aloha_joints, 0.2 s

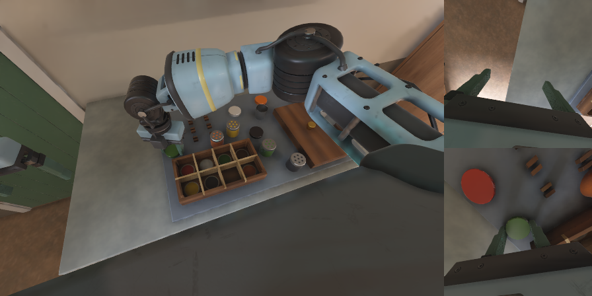R joints 122 3 -104 81 -87 77 -77, 503 43 25, -1 -1 -100, -43 -90 1, 47. L joints -3 134 20 116 116 -57 39, 455 337 119, -1 0 -100, 0 -100 0, 110. Torso joints 336. Base. Head -19 58. Camera 202 -22 462, 50 -17 -85, -32 -95 0
[-0.058, 2.340, 0.351, 2.026, 2.027, -0.988, 0.688, 1.00, 2.136, 0.052, -1.810, 1.410, -1.519, 1.347, -1.345, 0.43, 0.336, 0.000, 0.000, 0.000, -0.330, 1.015]

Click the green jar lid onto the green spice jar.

[-0.058, 2.340, 0.351, 2.026, 2.027, -0.988, 0.688, 1.00, 2.169, 0.060, -1.783, 1.425, -1.494, 1.379, -1.343, 0.34, 0.336, 0.000, 0.000, 0.000, -0.330, 1.014]
